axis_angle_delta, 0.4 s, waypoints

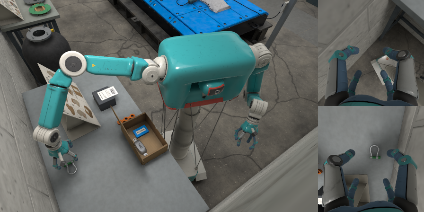R 219 -720 1023, -1 1 -100, -45 -89 -1, 95, tips 0 -54 123, 54 0 123, 0 54 123, -54 0 123. L 323 175 982, 43 -24 -87, 21 -91 36, 73, tips 0 43 123, 44 0 123, 0 -43 123, -43 0 123. Base. Camera 684 -425 1953, -57 18 -80, 24 97 5

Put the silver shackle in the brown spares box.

right position: -1.2 -1.6 -7.8; rotation: -0.14 0.05 0.99 2.4; gripper: 9.5; thumb: 0.0 -0.1 0.0; middle: 0.0 0.0 0.0; ring: -0.1 0.0 0.0
left position: -0.1 0.0 0.0; gripper: 7.3; thumb: 0.0 0.0 0.0; index: 0.0 0.0 0.0; middle: 0.0 0.0 0.0; ring: -0.1 0.0 0.0
base: 0.0 0.0 0.0
